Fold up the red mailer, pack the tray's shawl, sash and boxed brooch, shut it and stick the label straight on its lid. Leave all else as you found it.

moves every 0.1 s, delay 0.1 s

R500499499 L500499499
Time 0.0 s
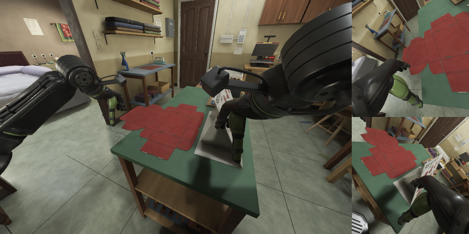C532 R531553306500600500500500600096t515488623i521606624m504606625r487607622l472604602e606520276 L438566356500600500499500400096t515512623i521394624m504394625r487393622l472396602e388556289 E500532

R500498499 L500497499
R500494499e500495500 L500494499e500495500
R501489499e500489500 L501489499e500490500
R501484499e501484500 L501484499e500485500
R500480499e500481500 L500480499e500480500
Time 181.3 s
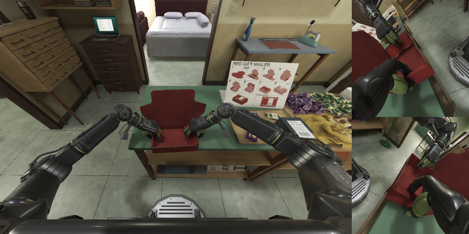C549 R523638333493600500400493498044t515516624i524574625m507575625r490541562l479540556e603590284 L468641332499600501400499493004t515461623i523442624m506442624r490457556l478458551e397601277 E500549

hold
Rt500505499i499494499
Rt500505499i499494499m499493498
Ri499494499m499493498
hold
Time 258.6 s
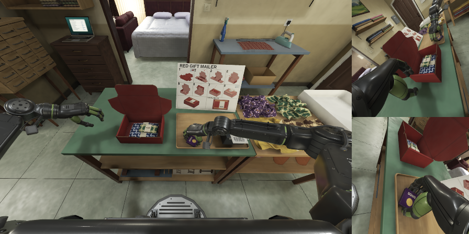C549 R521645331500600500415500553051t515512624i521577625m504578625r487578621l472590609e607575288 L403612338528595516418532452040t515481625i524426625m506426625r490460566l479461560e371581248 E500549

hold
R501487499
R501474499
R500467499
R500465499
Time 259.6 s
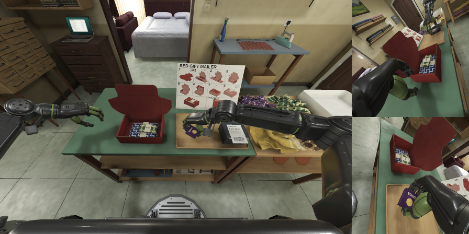C549 R516624334501600500422500562051t515512624i521577625m504578625r487578621l472590609e606567292 L403612338528595516418532452040t515481625i524426625m506426625r490460566l479461560e371581248 E500549

R474497513500520500500e472506521
R474497513500520500500
R474497513501520500500
R475497513501519500500
R475497513500520500500
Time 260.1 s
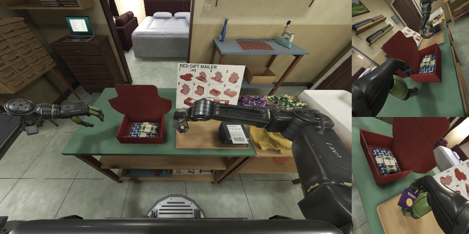C549 R501623342500600500450500586051t515512624i521577625m504578625r487578621l472590609e589571302 L403612338528595516418532452040t515481625i524426625m506426625r490460566l479461560e371581248 E500549

R475497513500520500500
R474496513501519500500
R474496513501519500500e458500513
R474497513500520500500
R474497513501520500500
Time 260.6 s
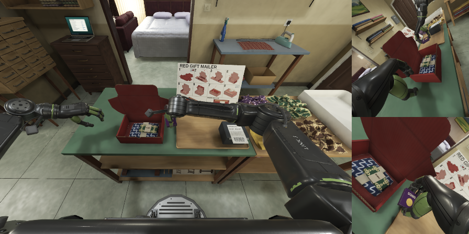C549 R487621349500600499485501599051t515512624i521577625m504578625r487578621l472590609e568572310 L403612338528595516418532452040t515481625i524426625m506426625r490460566l479461560e371581248 E500549

R476496512501518500500
R486497506500511500500
hold
hold
hold
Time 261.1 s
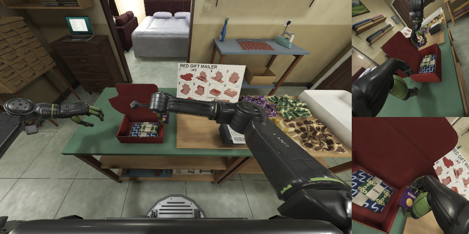C549 R481620353500600499502501600051t515512624i521577625m504578625r487578621l472590609e557573311 L403612338528595516418532452040t515481625i524426625m506426625r490460566l479461560e372581248 E500549

hold
hold
R500499499 B500503500
B499511500
B497522500
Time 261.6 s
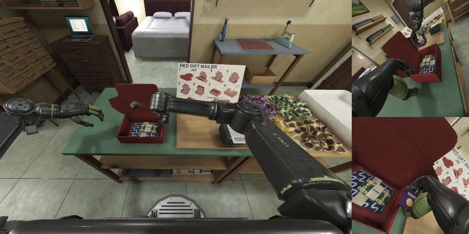C549 R480620353500600499502501600051t515512624i521577625m504578625r487578621l472590609e555573311 L402612338527595516418532452040t515481625i524426625m506425625r490460566l479461560e370581248 E500549

B496533500
B495542500
B494548501
L499499499 B494550501
B494550500
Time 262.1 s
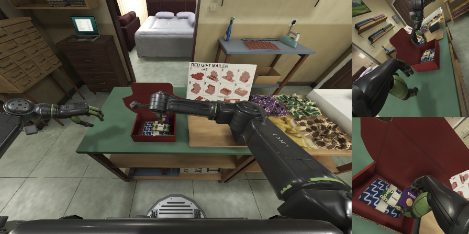C549 R480620353500600500502500600051t515512624i521577625m504578625r487578621l472590609e556573311 L403612338528595516418532452040t515481625i524426625m506425625r490460566l479461560e372581248 E500549

R503499500 B495546500
B495540500
B497530501
B498520500
B499509500
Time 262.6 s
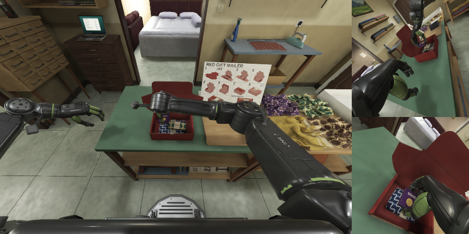C549 R482620353501600500502500600051t515512624i521577625m504578625r487578621l472590609e559573311 L404612338528595516418532452040t515481625i524426625m506425625r490460566l479461560e373581248 E500549

hold
hold
hold
hold
hold
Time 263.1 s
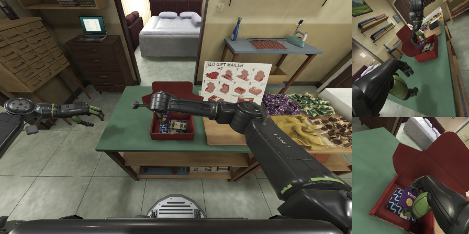C549 R480620353500600499502501600051t515512624i521577625m504578625r487578621l472590609e556573311 L403612338528595516418532452040t515481625i524426625m506425625r490460566l479461560e371581248 E500549

hold
hold
hold
hold
R497507504
